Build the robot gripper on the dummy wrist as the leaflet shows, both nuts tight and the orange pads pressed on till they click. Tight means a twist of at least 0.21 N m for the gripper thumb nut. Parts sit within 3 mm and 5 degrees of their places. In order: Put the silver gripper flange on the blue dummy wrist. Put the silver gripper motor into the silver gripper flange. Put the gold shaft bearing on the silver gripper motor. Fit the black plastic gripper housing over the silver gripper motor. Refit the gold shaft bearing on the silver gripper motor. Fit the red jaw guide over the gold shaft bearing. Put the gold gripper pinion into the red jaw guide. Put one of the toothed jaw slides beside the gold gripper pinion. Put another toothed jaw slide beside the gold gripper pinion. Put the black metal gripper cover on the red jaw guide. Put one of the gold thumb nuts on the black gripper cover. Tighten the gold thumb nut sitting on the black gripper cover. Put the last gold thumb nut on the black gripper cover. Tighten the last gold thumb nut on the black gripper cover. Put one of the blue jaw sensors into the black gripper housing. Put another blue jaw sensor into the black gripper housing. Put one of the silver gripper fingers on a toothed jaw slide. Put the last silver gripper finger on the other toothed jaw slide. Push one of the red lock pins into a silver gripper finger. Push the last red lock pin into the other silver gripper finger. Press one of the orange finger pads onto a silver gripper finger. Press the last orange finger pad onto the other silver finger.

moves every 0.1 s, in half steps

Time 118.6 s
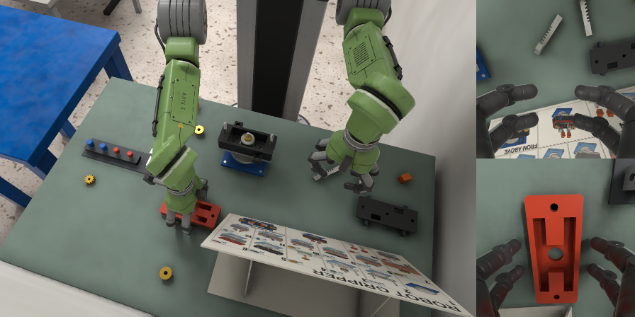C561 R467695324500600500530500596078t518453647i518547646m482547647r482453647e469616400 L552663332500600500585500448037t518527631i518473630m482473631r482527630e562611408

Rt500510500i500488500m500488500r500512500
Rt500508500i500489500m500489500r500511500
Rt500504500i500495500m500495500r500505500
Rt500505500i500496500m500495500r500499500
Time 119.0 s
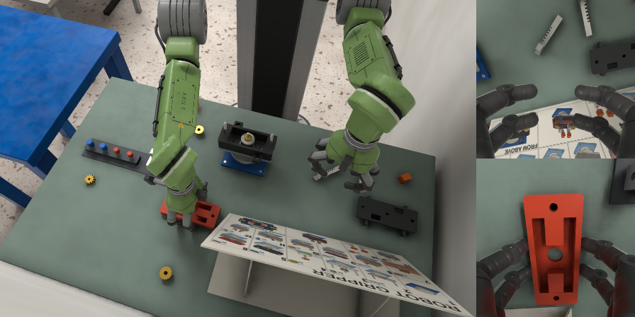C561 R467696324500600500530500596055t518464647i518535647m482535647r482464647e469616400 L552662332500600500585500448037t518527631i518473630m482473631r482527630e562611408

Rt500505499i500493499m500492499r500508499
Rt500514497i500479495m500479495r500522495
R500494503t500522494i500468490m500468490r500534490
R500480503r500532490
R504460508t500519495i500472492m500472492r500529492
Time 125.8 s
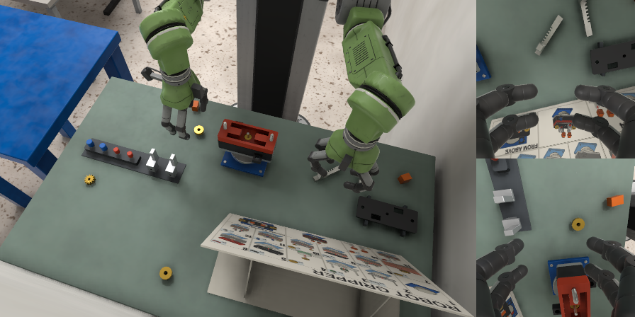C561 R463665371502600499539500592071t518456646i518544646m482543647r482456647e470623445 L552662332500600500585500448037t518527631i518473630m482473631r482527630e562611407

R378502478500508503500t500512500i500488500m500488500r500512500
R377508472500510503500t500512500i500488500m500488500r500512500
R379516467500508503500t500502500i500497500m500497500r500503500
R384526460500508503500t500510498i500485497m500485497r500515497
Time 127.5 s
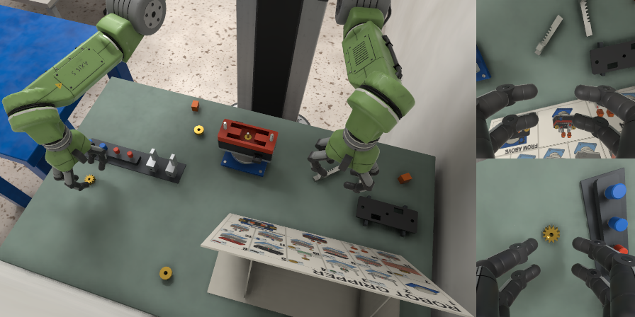C561 R403685345500600500552500585040t518472647i518528647m482528647r482472647e443616410 L552662332500600500585500448037t518527631i518473630m482473631r482527630e562611408

R501522496499502502500
R501544493499504502500
R502548494500504500500
R502542497t500503500i500497500m500497500r500503500
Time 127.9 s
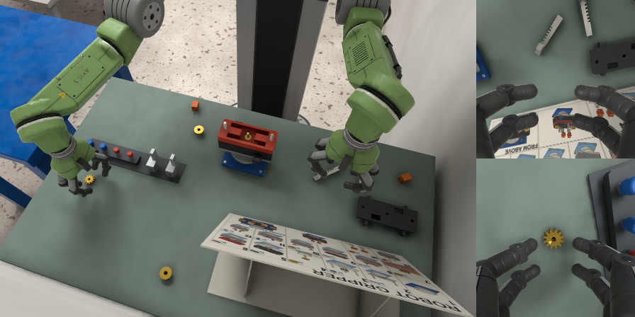C561 R403693343500600500554500584040t518472647i518528647m482528647r482472647e442616408 L552662332500600500585500448037t518527631i518473630m482473631r482527630e562611408

R502526501t500509500i500492500m500491500r500509500
R502508501t500513500i500488500m500488500r500512500
R500500503t500506500i500494500m500494500r500506500
Rt500505498i500493498m500493498r500508498
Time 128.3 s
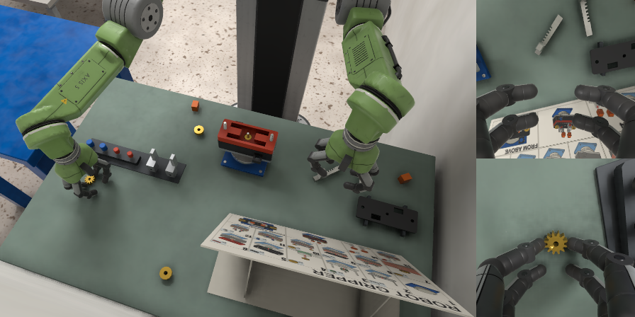C561 R403696343500600500554500584023t518481647i518520647m482518647r482481647e442616407 L552662332500600500585500448037t518527631i518473630m482473631r482527630e562611408

Rt500508496i500488495m500489495r500511495
Rt500512495i500483494m500485494r500515494
Ri500484494
Rt500512496i500483494r500508497
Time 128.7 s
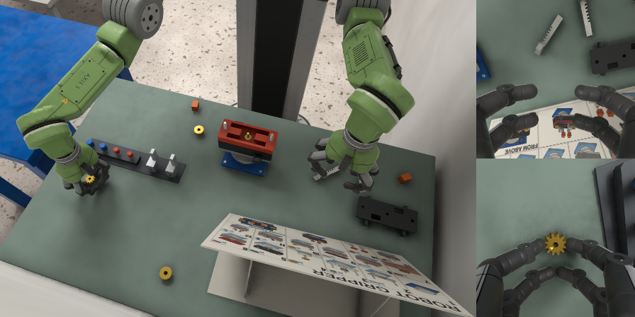C561 R403696343500600500554500584021t518482646i518519646m482506642r482493642e442616407 L552662332500600500585500448037t518527631i518473630m482473631r482527630e562611408

Rr500504499
hold
hold
R503498502
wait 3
Lt500502502i500498502m500498502r500502502
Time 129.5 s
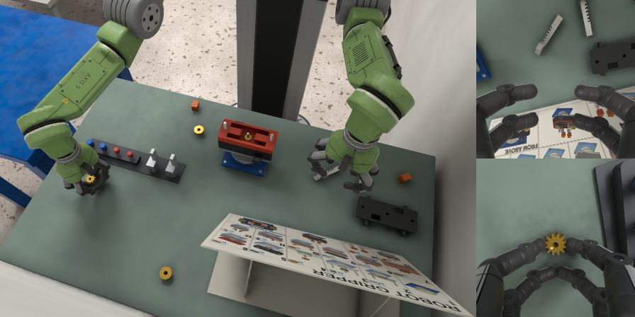C561 R403696343500600500554500584021t518482646i518519646m482507642r482494642e442616408 L552662332500600500585500448037t518527631i518473630m482473631r482527631e562611408

Lt500510509i500488510m500488510r500511510
Lt500527516i500471516m500471516r500528516
Lt500537514i500464514m500464514r500535514
Lt500535506i500469507m500469506r500531507
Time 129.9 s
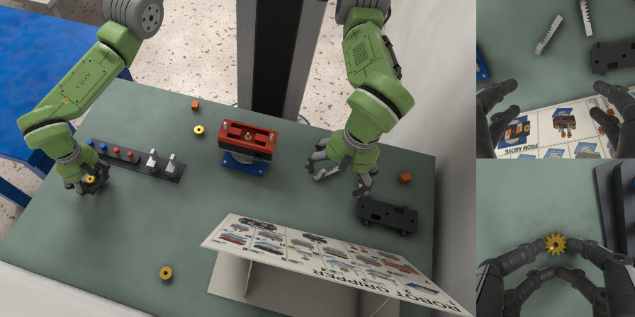C561 R403696343500600500554500584021t518482646i518519646m482507642r482494642e442616408 L552662332500600500585500448101t518559648i518441647m482441647r482558647e562611408

Lm500483501
Lt500510499i500489499m500489499r500511499
hold
hold
hold
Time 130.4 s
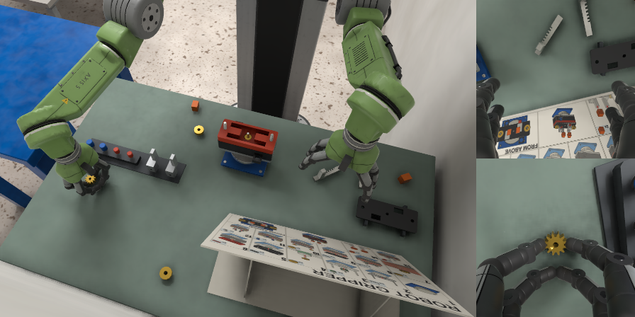C561 R403696343500600500554500584021t518482646i518519646m482507642r482494642e442616408 L552662332500600500585500448126t518574647i518426646m482426647r482574646e562611408

R504476501
R514454498
R545438494
R577430489
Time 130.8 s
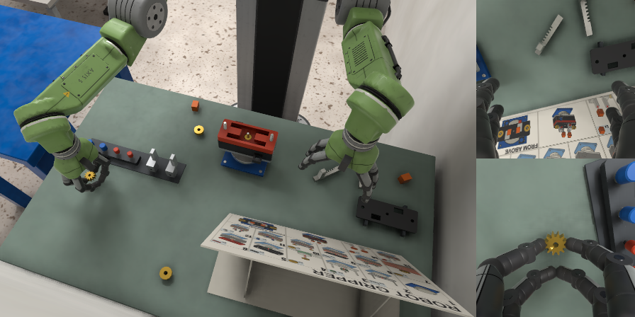C561 R407688342500600500554500584021t518482646i518519646m482507642r482494642e445617410 L551662332500600500585500448126t518574647i518426646m482425647r482574646e562611408

R598422485
R608420482
R611424485
R615430493501498498500
